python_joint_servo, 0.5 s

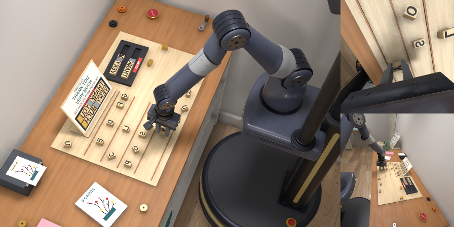R joints -36 50 90 0 39 -51, 428 268 39, 0 0 -100, 100 -5 0, 24. Torso joints 531. Base. Camera 114 1168 1617, 17 -52 -84, -93 -37 4
arm.servo_j([-0.629, 0.880, 1.569, -0.003, 0.687, -0.888])
arm.gripper.move(0.024)
torso.move(0.531)
base.move(0.000, 0.000, 0.000)

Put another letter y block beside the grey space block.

arm.servo_j([-0.528, 0.791, 1.550, -0.005, 0.796, -0.702])
arm.gripper.move(0.015)
